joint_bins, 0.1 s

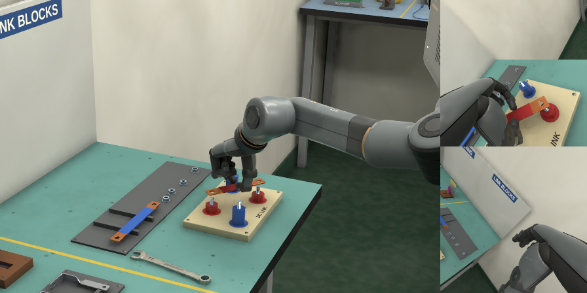R joints 74 71 -28 109 -103 103 -132, 494 -156 453, 0 0 -100, 100 0 0, 96, tips 17 -13 122, 29 106 124, 6 107 125, -18 107 121. L joints 26 63 -49 118 53 -46 12, 527 151 58, 1 -1 -100, -70 71 -2, 7, tips 17 -29 108, 25 -60 109, 6 -45 63, -13 -42 57. Torso joints 722. Camera 445 1500 719, 8 -92 -39, -100 -9 2

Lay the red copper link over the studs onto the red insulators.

128 128 128 128 128 128 128 255 128 128 128 128 128 128 128 128 128 128 128 128 129 126 126 128 123 124 130 0 128 128 128 128 128 128 128 128 128 128 128 128 128
